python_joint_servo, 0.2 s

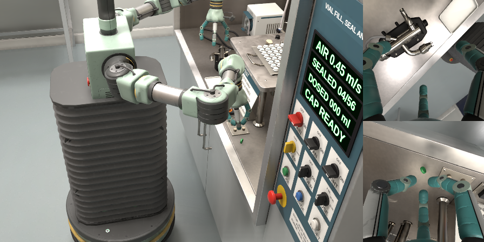R joints 101 51 -100 118 -134 111 137, 470 -282 89, 15 -18 -97, 30 95 -13, 22, tips 0 -22 145, 15 9 144, -15 9 144. L joints 83 47 -62 82 -137 137 -121, 533 295 146, -7 -23 -97, -28 -93 24, 121, tips 0 68 147, 59 -34 147, -59 -34 147. Torso joints 254. Base. Camera -28 -1459 1093, 18 76 -62, 98 -22 1
right.servo_j([1.757, 0.887, -1.746, 2.057, -2.331, 1.944, 2.390])
right.gripper.move(0.022)
right.move_thumb(0.000, -0.022, 0.145)
right.move_index(0.015, 0.009, 0.144)
right.move_middle(-0.015, 0.009, 0.144)
left.servo_j([1.441, 0.814, -1.076, 1.437, -2.386, 2.390, -2.114])
left.gripper.move(0.121)
left.move_thumb(0.000, 0.068, 0.147)
left.move_index(0.059, -0.034, 0.147)
left.move_middle(-0.059, -0.034, 0.147)
torso.move(0.254)
base.move(0.000, 0.000, 0.000)

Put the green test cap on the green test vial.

right.servo_j([1.766, 0.830, -1.835, 2.181, -2.541, 2.007, 2.546])
right.gripper.move(0.024)
right.move_thumb(0.000, -0.024, 0.147)
right.move_index(0.021, 0.012, 0.147)
right.move_middle(-0.021, 0.012, 0.147)
left.move_thumb(0.000, 0.069, 0.146)
left.move_index(0.059, -0.033, 0.147)
left.move_middle(-0.059, -0.035, 0.147)
